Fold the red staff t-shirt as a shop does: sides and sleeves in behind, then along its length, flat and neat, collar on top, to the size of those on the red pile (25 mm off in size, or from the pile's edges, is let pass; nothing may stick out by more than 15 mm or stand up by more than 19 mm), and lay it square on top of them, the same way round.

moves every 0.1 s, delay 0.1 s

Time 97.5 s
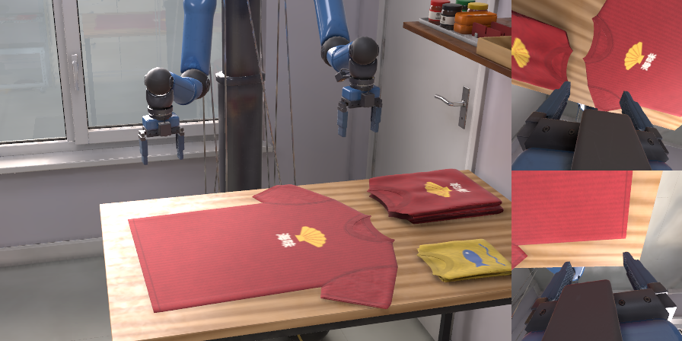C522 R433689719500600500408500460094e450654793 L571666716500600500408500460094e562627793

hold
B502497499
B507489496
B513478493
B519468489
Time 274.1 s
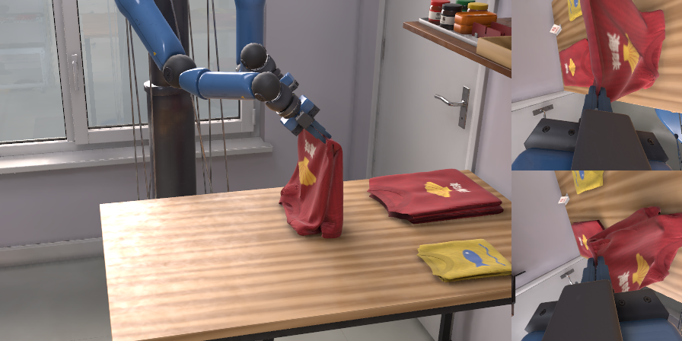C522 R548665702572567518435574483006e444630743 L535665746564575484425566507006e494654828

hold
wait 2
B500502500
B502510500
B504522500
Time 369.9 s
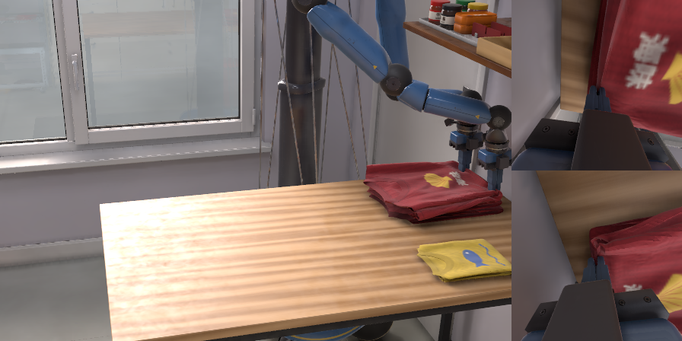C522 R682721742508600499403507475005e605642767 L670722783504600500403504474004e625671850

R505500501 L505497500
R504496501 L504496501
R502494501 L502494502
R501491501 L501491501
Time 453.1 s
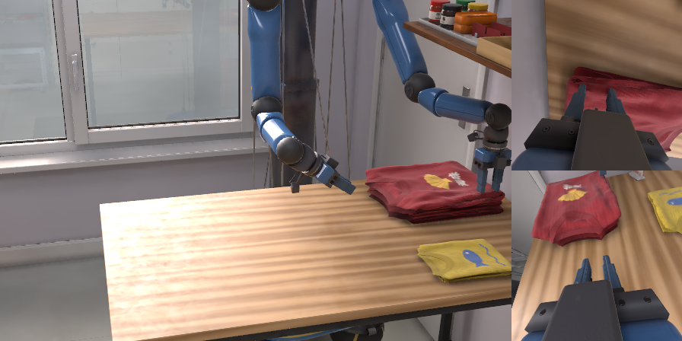C522 R568709717578559523528500404024e508672783 L673716730500600500404500472040e631657799

R497499507502500493500 L487483501
R497499507502500493500 L482492500
R497499508502500493500 L480498500
R498500508502500494500 L480499500
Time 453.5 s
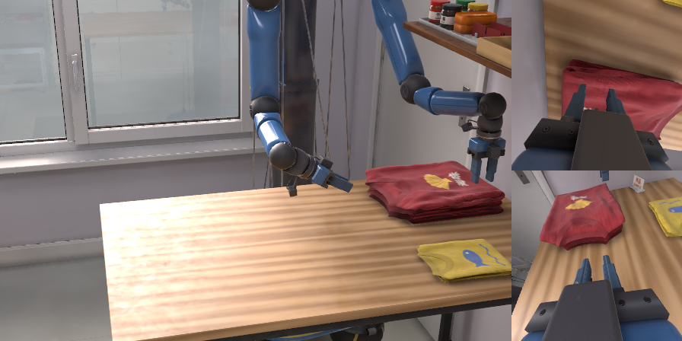C522 R567709721584548524528500404024e507672785 L667708731501600500404501472040e628658800

R498500507502500494500 L480500500
R498499506502500494500 L479500500
R498499506502500495500 L479500500
R498500505501500496500 L480500500
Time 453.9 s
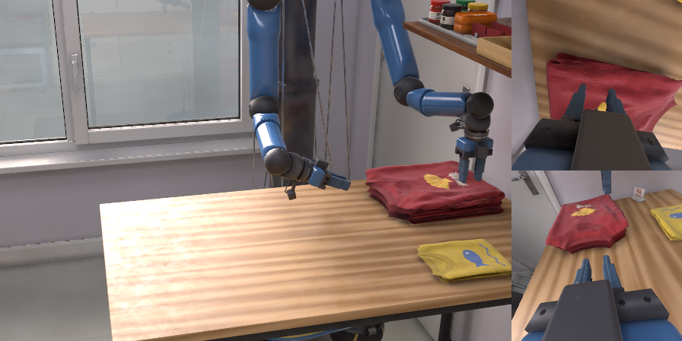C522 R566709724588539526528500404024e506673787 L657708731501600500404501472040e624661802

R498500504501500496500 L480500500
R499500504501500497500 L481500500
L486500500
R500500501500500499500 L491500500
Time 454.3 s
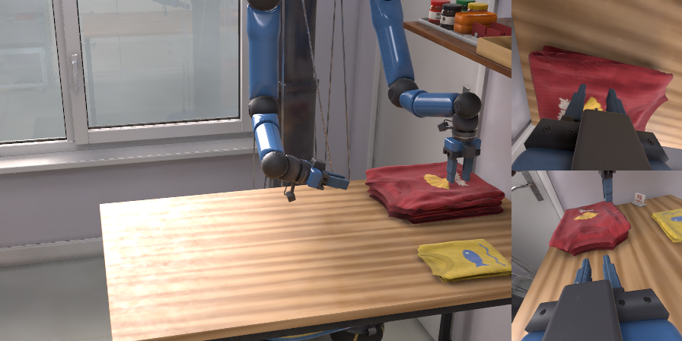C522 R566709726590534526528500404024e506673789 L649708731501600500404501472040e619663804

hold
L499500500
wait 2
L496500500
L492500499
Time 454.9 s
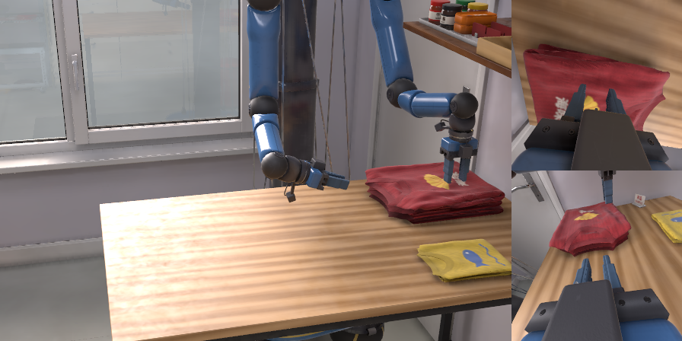C522 R566709726590534526528500404024e506673789 L647708731500600500404500472040e619663804

L486502497
L482504496
L481505497
L482506497500501501500
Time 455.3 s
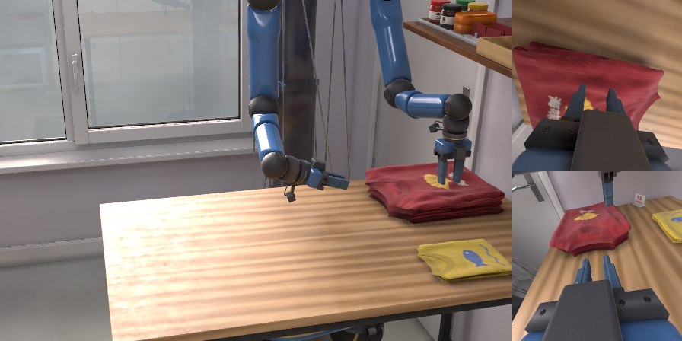C522 R566709726590534526528500404024e506673789 L642709730500600500404500472040e616664804

L484509497
L486511498
L489510500
L493507500499500500500
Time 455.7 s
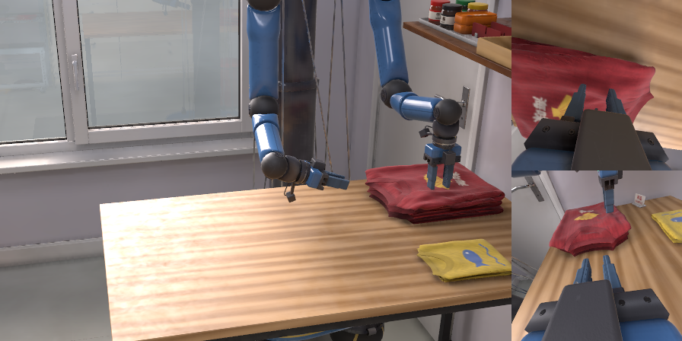C522 R566709726590534526528500404024e506673789 L635713728500600500404500472040e614664805

L497506500
L499506501
L500507502
L500508502
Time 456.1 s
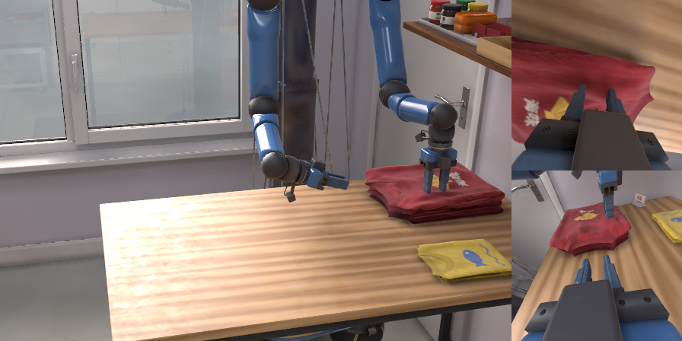C522 R566709726590534526528500404024e506673789 L633716729500600499404500472040e613665806

L500508502
L499508502
L499507501
L500506501
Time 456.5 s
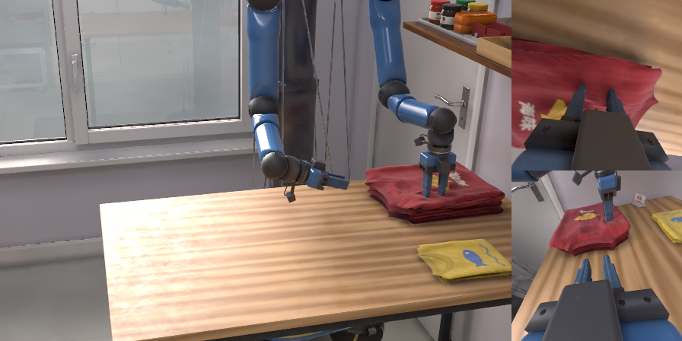C522 R566709726590534526528500404024e506673789 L632720729500600499404500472040e613665807

L500505501
L500505501
hold
L500503501
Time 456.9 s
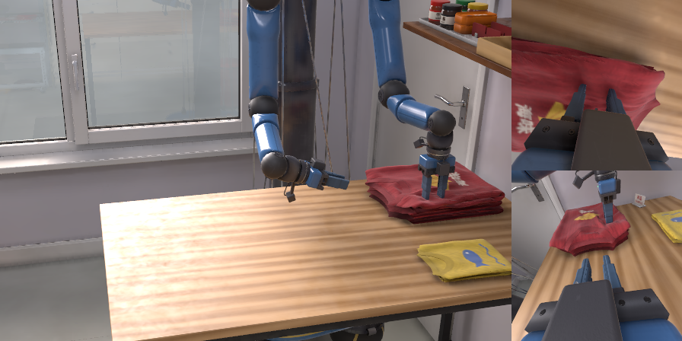C522 R565709726590534526528500404024e506673789 L632722729500600499404500472040e612665807

hold
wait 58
L501502501501500500500
L501501502502499500500
L501498502
